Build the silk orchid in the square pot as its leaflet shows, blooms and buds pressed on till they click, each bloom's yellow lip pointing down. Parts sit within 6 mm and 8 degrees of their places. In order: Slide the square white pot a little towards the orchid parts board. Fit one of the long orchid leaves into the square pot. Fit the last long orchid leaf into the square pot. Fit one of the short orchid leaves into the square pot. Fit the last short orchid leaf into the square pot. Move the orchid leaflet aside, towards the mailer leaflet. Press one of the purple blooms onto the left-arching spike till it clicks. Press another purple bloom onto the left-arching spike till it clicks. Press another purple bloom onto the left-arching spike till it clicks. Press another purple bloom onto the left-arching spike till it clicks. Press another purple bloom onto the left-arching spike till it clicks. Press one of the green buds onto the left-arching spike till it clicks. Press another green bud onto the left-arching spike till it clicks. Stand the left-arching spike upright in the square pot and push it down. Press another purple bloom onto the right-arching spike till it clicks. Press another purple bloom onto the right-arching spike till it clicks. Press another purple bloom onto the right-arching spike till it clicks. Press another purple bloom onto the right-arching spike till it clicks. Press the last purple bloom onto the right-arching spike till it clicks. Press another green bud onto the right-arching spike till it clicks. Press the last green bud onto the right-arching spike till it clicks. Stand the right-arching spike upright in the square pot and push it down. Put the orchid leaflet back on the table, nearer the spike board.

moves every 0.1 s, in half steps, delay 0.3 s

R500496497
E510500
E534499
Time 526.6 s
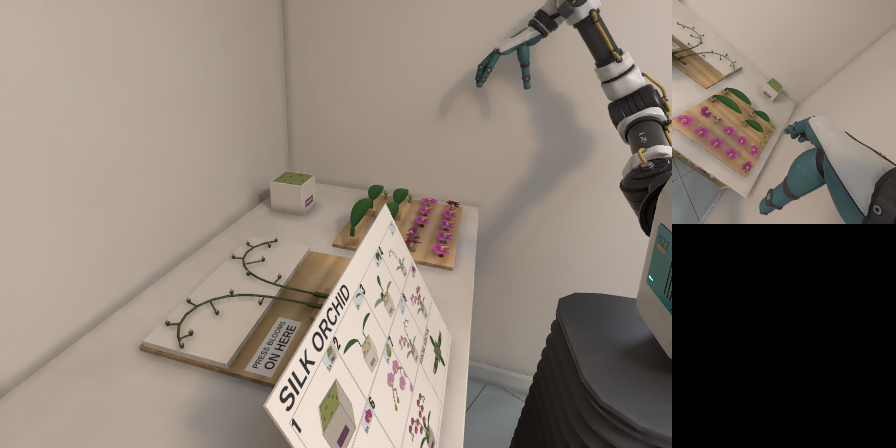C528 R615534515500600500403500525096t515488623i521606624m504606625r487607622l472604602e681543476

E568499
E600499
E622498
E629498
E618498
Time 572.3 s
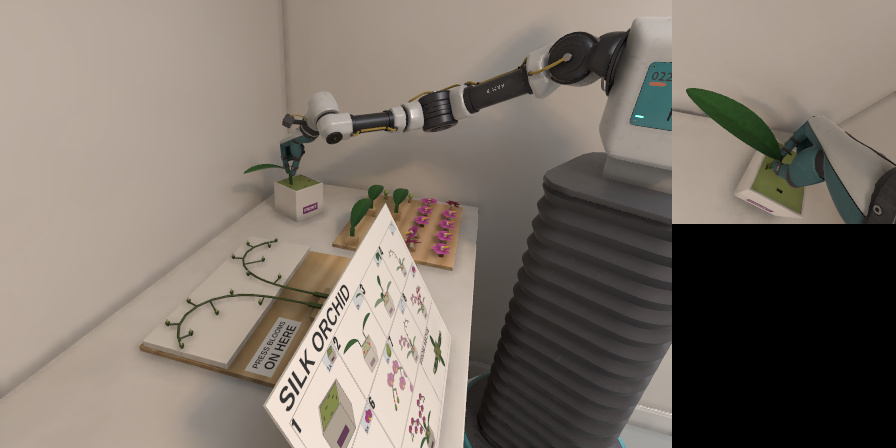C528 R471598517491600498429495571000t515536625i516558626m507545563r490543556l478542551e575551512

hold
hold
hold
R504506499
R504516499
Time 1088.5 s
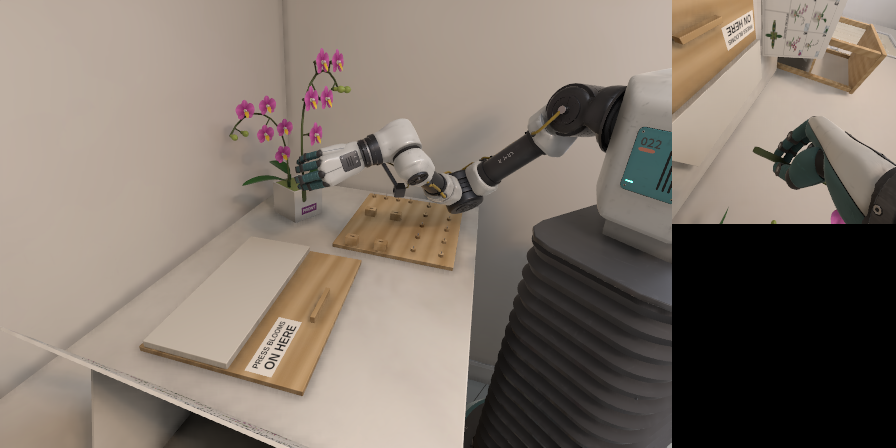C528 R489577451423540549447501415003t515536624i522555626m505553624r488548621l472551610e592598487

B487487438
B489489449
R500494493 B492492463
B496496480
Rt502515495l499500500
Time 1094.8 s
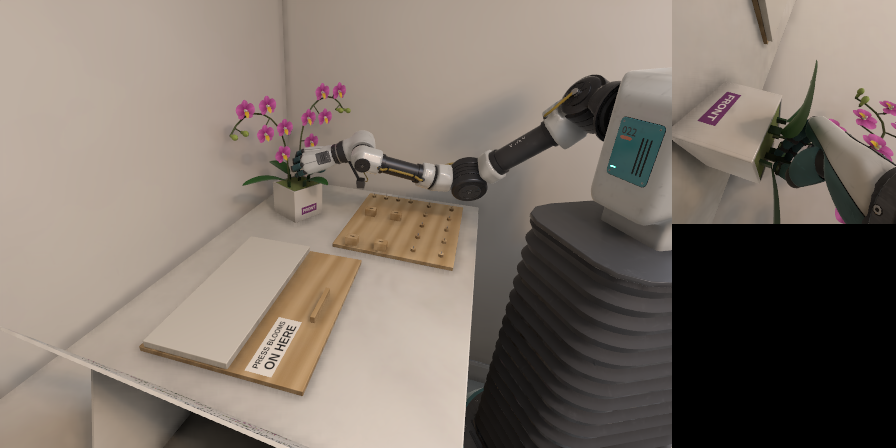C528 R476603530443549566422495437003t516537624i522556626m505553624r488547621l474550609e598595498

Rt500501500i500500501m500499500
Rt500498500i500502500m500502500r500502500l500502500
R503496499t500496500i500505500m500505500r500505500l500505500
Rt500496500i500506500
Ri500507500
Rt501500500i501507500
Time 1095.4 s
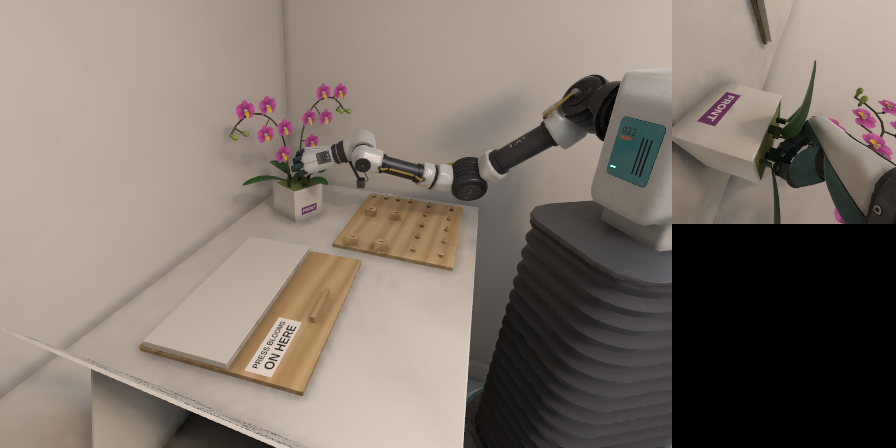C528 R476603529443549566422495437006t516535625i522558628m504554624r488548620l474551609e598595498

Rt500501499i500504498m500501500r500508501l500506500
Rt500501500i500502498m500502501r500508501
Rt499501500r500507501l499506500
Ri499500499l499504500
hold
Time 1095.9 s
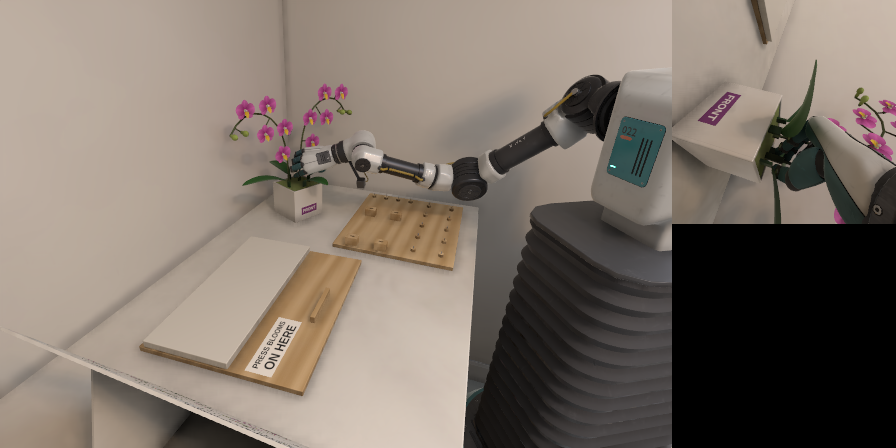C528 R476603530443549566422495437012t516533624i522561627m504559624r488558621l474559609e598595498

R503492499501496498500
R503486499500488496500i500499500m500501500
R504480500501478494500
R504478500499474493500
R504478502499474493500
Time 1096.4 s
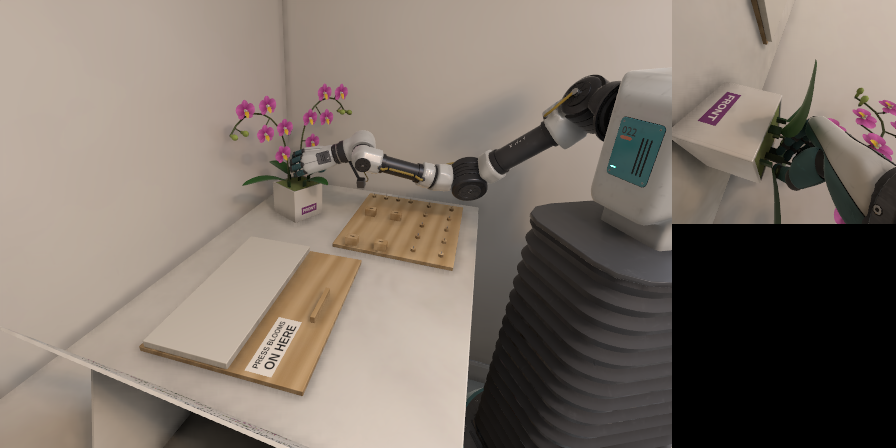C528 R476603530442549565424497435012t515533624i521561626m504560625r488560622l473563609e598594499

R503480499499480493500
R503486499500486496500
hold
hold
hold
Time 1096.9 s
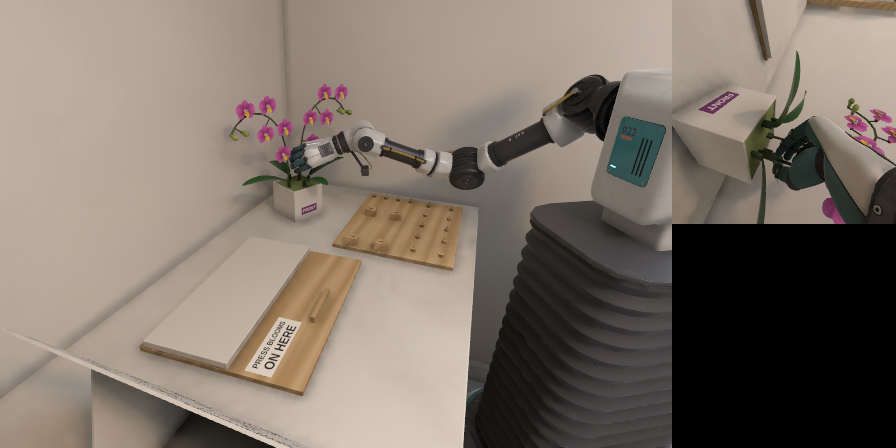C528 R476599530434553554437500422012t515533624i521560626m504560625r488560622l472563609e598588506

Rt500506500i500495500m500498500r500498500l500498500
hold
Ri500495500
Rt500505499
Rt500506499i500497499
Rt500507498
